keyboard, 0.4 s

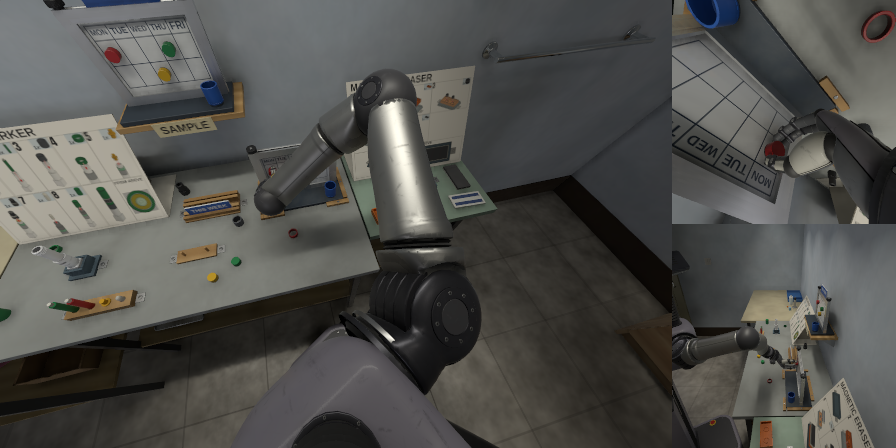R -185 492 469, -21 0 98, -17 98 -4, 19, tips 13 23 105, 20 54 106, 5 55 106, -9 34 53. Base. Head -43 59. Camera 1411, 0 86 52, 100 0 0

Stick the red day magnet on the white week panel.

> z9 thumb 0 -5 0 index 0 5 0 middle 0 5 0
